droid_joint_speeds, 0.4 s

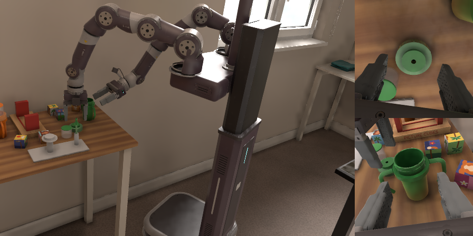R joints -31 69 51 33 127 48 23, 489 223 93, 30 87 -40, 95 -32 0, 64. L joints 26 76 -5 87 0 22 116, 470 386 60, 0 0 -100, -63 -78 0, 71. Torso joints 820. Base. Camera -596 1341 804, 45 -77 -45, -83 -55 12

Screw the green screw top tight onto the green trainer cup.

[-0.03, 0.24, -0.15, -0.13, 0.00, -0.03, 0.03, 0.32, 0.00, 0.12, 0.02, -0.10, 0.00, -0.03, 0.00, 0.25, 0.000, 0.000, 0.000, 0.000]
